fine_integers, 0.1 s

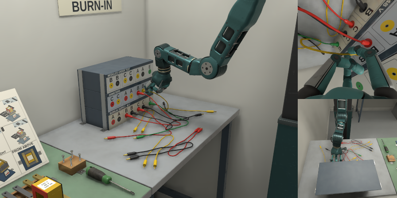R 580 -86 969, 63 -10 -77, 77 10 63, 16, tips 0 29 106, 8 5 149, -9 5 149. Base. Camera -239 1079 1441, 55 -77 -34, -82 -58 -1
57951,-8594,96875,17211,18326,5094,1629,0,2949,10604,840,485,14905,-879,508,14926,0,0,0

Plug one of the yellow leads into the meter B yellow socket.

59467,-8570,97280,17149,18277,5159,2103,0,2952,10611,-1124,-636,13463,1100,-623,13482,-29,0,-3
